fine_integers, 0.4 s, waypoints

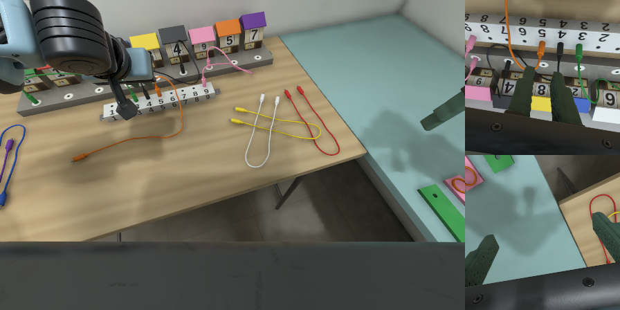R 428 -391 185, 8 1 -100, -7 100 1, 110. L 584 210 133, 58 6 -81, -10 100 0, 20. Base. Head 0 60. Camera 213 0 441, 50 0 -87, 0 -100 0
42765,-39115,18504,-1123,30630,138,11000,58368,21033,13326,-1195,25114,446,1977,0,0,0,11,10517

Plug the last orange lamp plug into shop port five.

42781,-39085,18480,-1125,30631,129,11000,55778,23559,13363,2383,28519,-310,1977,10,4,1,-17,10507
